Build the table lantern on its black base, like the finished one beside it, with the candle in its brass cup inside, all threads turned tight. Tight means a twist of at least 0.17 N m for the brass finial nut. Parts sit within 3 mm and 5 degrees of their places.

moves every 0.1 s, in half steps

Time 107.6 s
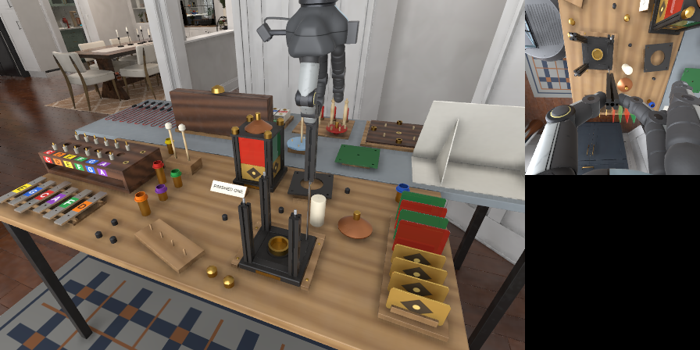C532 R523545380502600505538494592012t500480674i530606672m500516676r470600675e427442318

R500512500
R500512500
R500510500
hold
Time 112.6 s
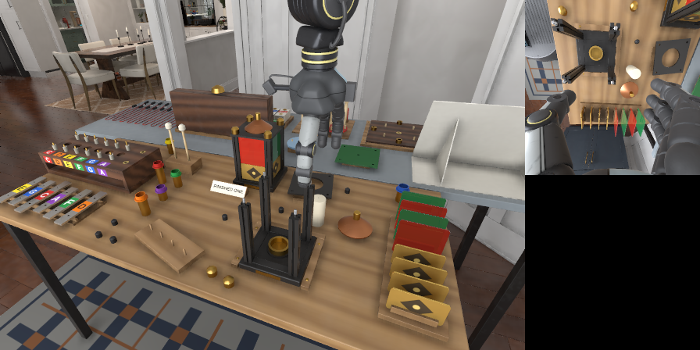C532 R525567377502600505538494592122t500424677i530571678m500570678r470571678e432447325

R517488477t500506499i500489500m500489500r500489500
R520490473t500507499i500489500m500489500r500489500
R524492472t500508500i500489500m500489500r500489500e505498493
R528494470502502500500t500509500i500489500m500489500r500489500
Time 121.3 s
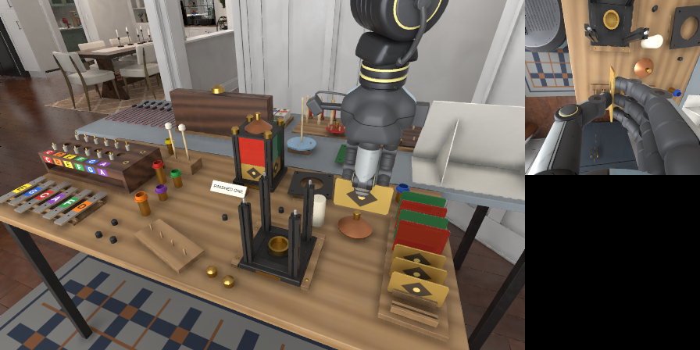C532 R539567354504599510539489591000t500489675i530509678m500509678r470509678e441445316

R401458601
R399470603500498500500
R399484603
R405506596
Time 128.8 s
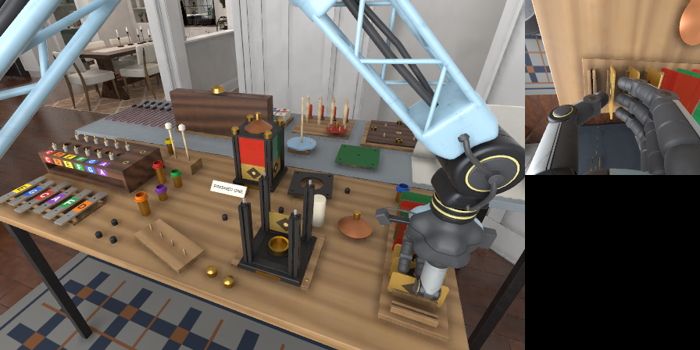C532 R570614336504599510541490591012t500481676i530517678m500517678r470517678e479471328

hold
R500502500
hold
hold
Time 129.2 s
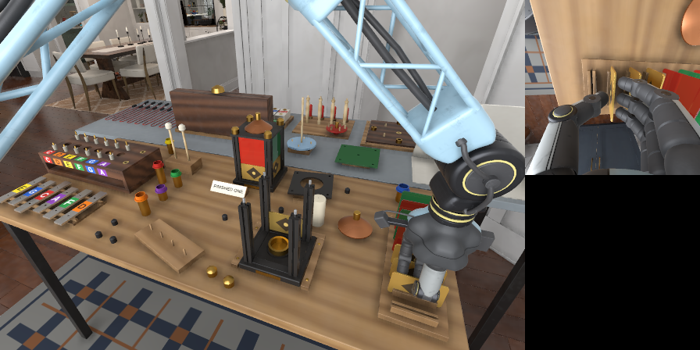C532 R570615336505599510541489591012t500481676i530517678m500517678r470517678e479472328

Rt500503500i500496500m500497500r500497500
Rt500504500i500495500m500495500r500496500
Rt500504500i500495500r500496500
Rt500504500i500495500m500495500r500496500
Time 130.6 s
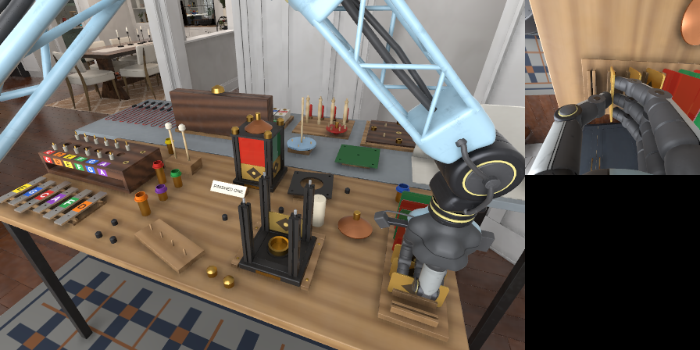C532 R570615336505599510541489590000t500489675i530509678m500509678r470509677e479472328

hold
R500496498
R500470500
R498438500500502500500
R489400506500506500500e444452492
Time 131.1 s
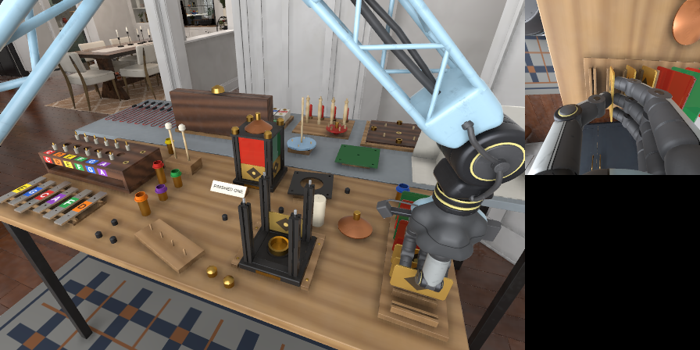C532 R570607336505599510542489590000t500489675i530508678m500509678r470509677e477469326

R475380512500512500500e426442492
R457372524500526500500e406436495
R442378530500540500500e395438497
R430398536498546500500
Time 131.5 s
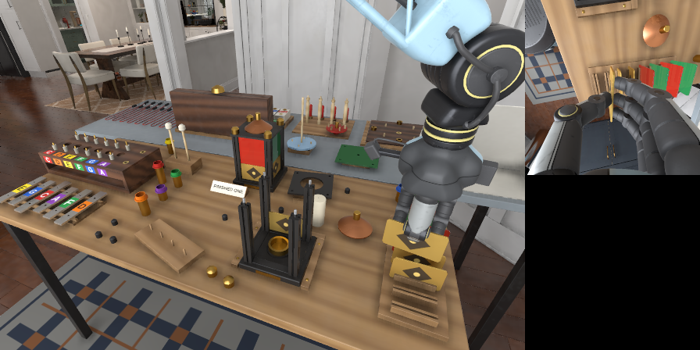C532 R562582341507599509559488580000t500489675i530508678m500509678r470509677e460457325

R427418539498548502500
R425434541498548502500
R423446541500548502500e422460475
R419452542500548502500e433456455
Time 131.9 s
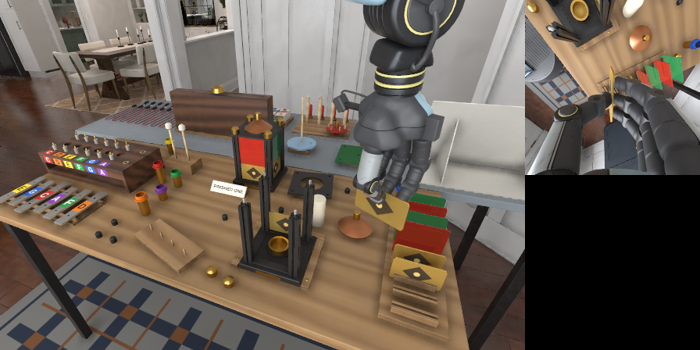C532 R546569349510599506582489556000t500489675i530508678m500509678r470509677e441449324

R421458542500548500500e442456446
R419466544498546500500e440468462
R418472546498546502500
R415478544500548502500
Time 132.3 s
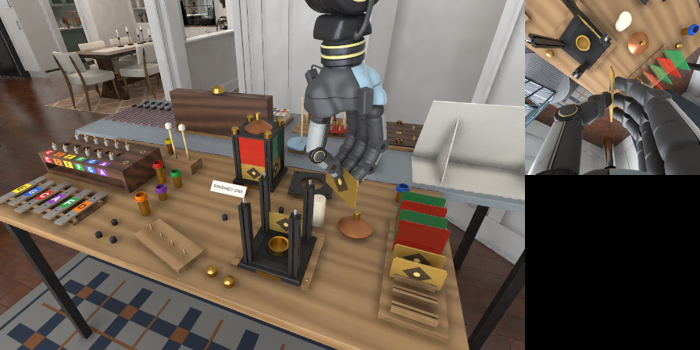C532 R531562357511599503596489527000t500489675i530508678m500509678r470509677e429442316

R415482544500548502500
R412488547500546500500
R410494549498546500500
R406500550500546502500e435500511
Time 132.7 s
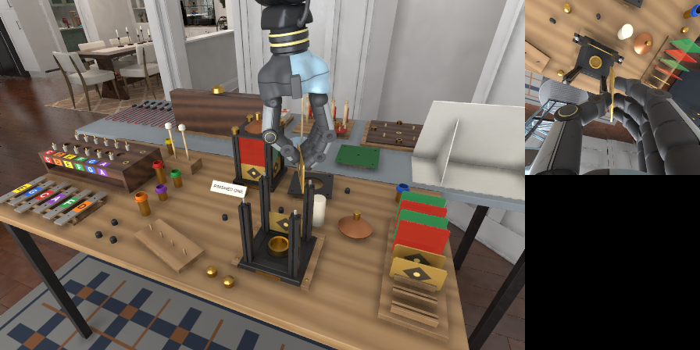C532 R513559367512599499599488495000t500489675i530508678m500509678r470509677e416440315

R404508552500546502500e435504515
R402526552500544502500
R406546550498540500500
R436558533498530500500
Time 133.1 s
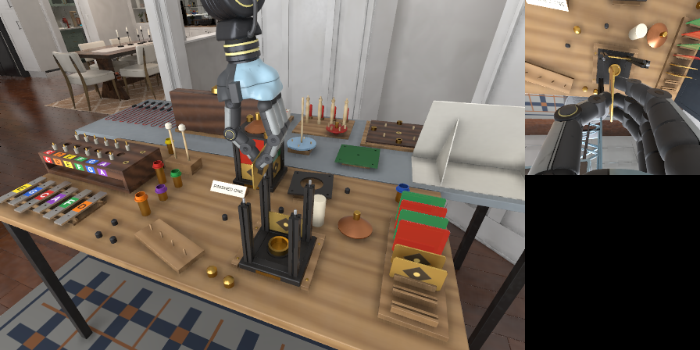C532 R494565377511599496594488467000t500489675i530508678m500509678r470509677e404442320

R470556516500516500500
R494538503
R502516498
hold
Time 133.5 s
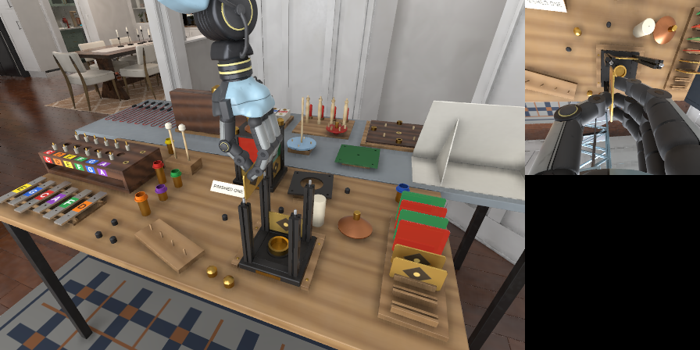C532 R492572378511599495592488463000t500489675i530508678m500509678r470509677e402445325

hold
hold
R500502500
R500502502500502500500
R500504502
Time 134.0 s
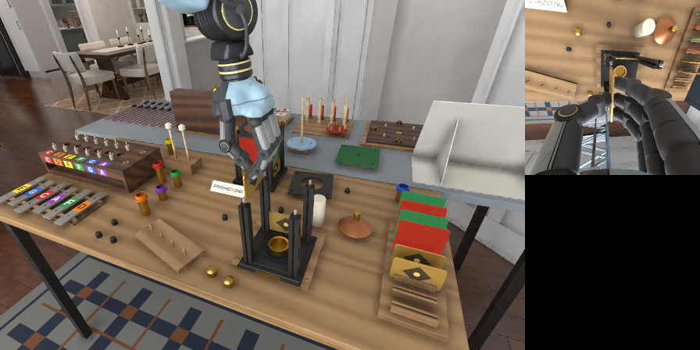C532 R492572378511599496592488462000t500489675i530508678m500509678r470509677e402445325

R500508502
R500512500
R500512500
R500510500
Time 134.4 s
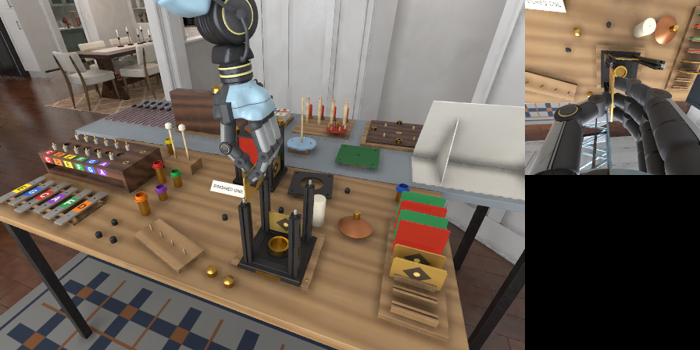C532 R492573378511599495592488462000t500489675i530508678m500509678r470509677e402446326

hold
R500504500
hold
hold
R500528498
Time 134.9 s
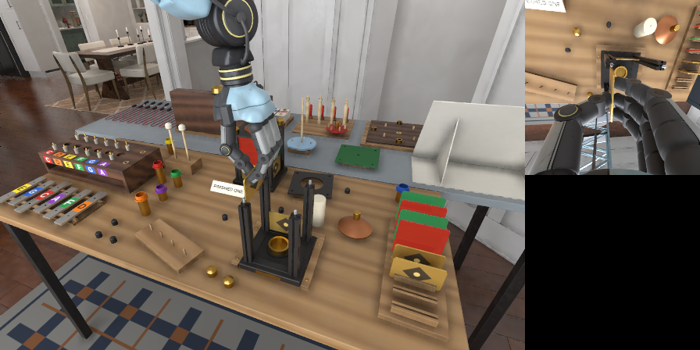C532 R492574378511599495592488462000t500489675i530508678m500509678r470509677e402446326

R500558498t500522488i500487494m500487494r500489495
R500582500500500502500t500519490i500488495m500489495r500490496
R500586500t500517492i500490496m500490496r500492497
R500590500t500515493m500491497
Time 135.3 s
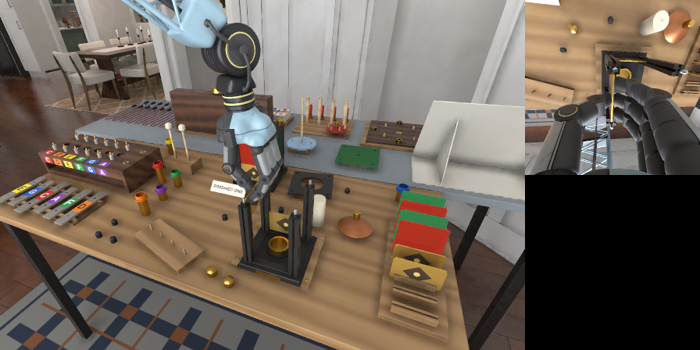C532 R492586378510599495592489462000t500489675i530508678m500509678r470509677e405451334

R500592500500500500500t500514493i500491496r500493497e515536550
R500592500t500514494m500492497
R500588500t500513494i500492497
R500572498
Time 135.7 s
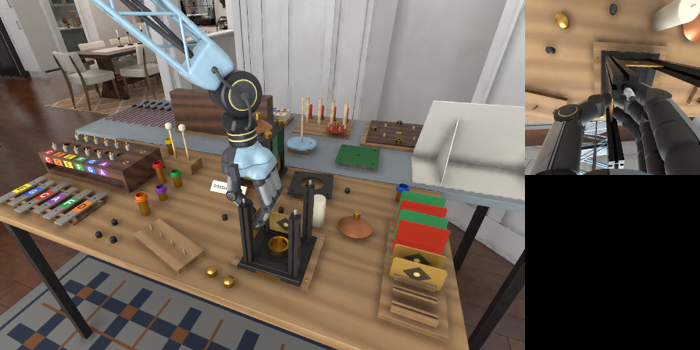C532 R492606378510599495592489462000t500488675i530509678m500509678r470510677e409459345

R500556498r500494497
R500530498
hold
Rt500512495i500493497m500493497
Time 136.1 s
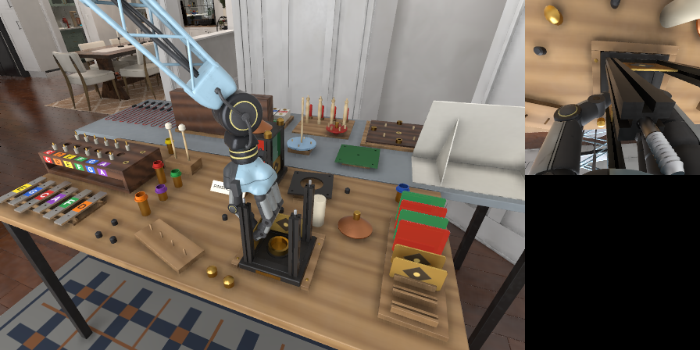C532 R492613378510599495592489462000t500488675i530509678m500509678r470510677e412462348

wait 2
Rt500506498i500496499m500496499r500497499
R500502500t500501500i500499500m500499500r500499500
R500500500t500499500i500501500m500501500r500501500
R500496500
R500472500t500499499i500501499m500501499r500501499
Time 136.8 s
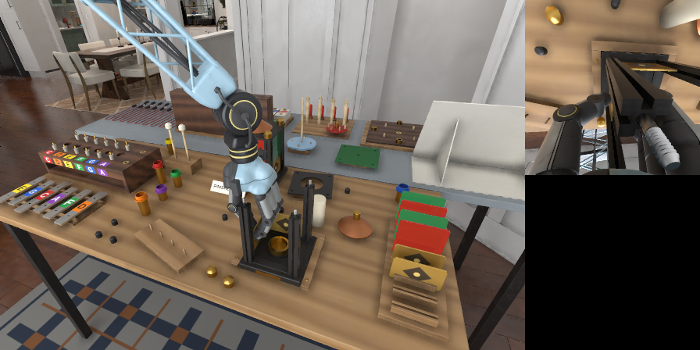C532 R492612378510599495592489462001t500486676i530510679m500511678r470511678e412461348

R500442500i500501499m500501499r500501499
R500414500t500495499i500505500m500505500r500505500
R500402500t500495500i500507500m500506500
R500398502r500504501
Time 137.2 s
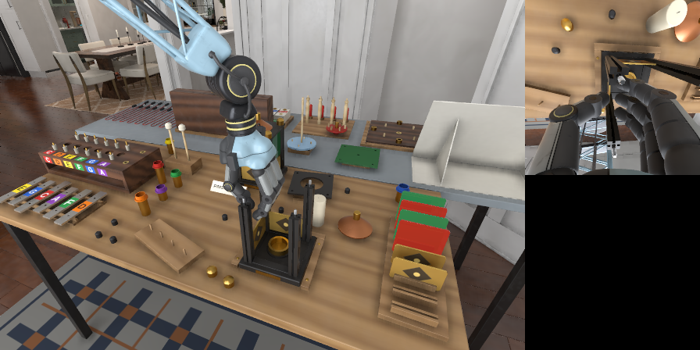C532 R492595378510599496592489462009t500482675i530515678m500515678r470516677e408454339

R502396500t500498501e470462444
R510396497498494500500
R523402491498488500500
R559422477500474500500
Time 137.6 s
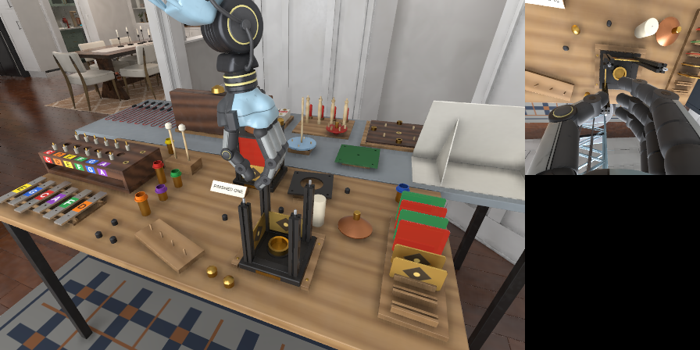C532 R495574377510599496594489467012t500481676i530517678m500517678r470516678e404447328

R596446462500460500500
R611472456500452500500
R607490457500452500500
R597500460500452500500
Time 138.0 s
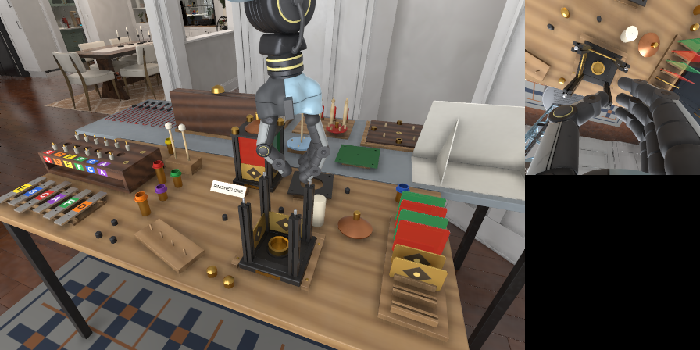C532 R516569368510599499599490498012t500481676i530517678m500517678r470516678e417443322

R596506462500450498500
R594510462500450498500
R590516463500450498500e568510498
R588520463502450500500e571514500
